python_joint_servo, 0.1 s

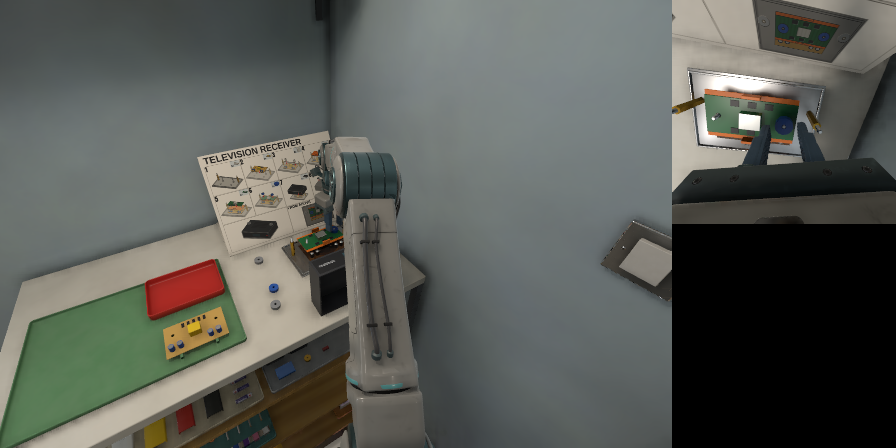R joints 26 45 5 69 -4 66 144, 642 -247 921, 0 0 -100, 26 -96 1, 34. Torso joints 459. Base. Camera -1 107 1484, 69 -39 -61, -49 -87 0
arm.servo_j([0.450, 0.788, 0.090, 1.199, -0.074, 1.154, 2.518])
arm.gripper.move(0.034)
torso.move(0.459)
base.move(0.000, 0.000, 0.000)

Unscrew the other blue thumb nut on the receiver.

arm.servo_j([0.446, 0.807, 0.082, 1.210, -0.069, 1.128, 2.530])
